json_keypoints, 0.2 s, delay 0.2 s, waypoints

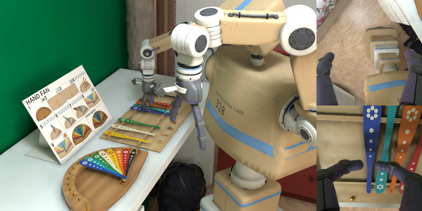R 83 -689 771, 0 0 -100, -76 -64 0, 19, tips 0 -18 130, 0 17 130. L 373 167 1168, 0 0 -100, 0 -100 0, 126, tips 0 75 146, 0 -74 147. Base. Camera 814 900 1678, -39 -80 -46, -90 44 0
{"right": {"points": [83.7, -689.5, 890.7, 98.1, -676.8, 770.6, 68.6, -701.7, 770.7], "thumb": [0.0, -18.0, 129.9], "index": [0.0, 17.3, 130.4]}, "left": {"points": [373.1, 167.3, 1288.0, 372.8, 94.4, 1167.9, 372.9, 240.5, 1168.0], "thumb": [0.0, 74.6, 146.0], "index": [0.0, -74.0, 146.6]}, "base": [0.0, 0.0, 0.000]}

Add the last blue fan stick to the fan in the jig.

{"right": {"points": [83.5, -690.0, 890.7, 97.8, -677.3, 770.6, 68.4, -702.1, 770.7], "thumb": [0.0, -17.3, 129.9], "index": [0.0, 17.4, 130.3]}, "left": {"points": [373.3, 168.0, 1287.9, 373.2, 94.9, 1167.9, 373.3, 241.0, 1167.9]}, "base": [0.2, 0.2, 0.000]}
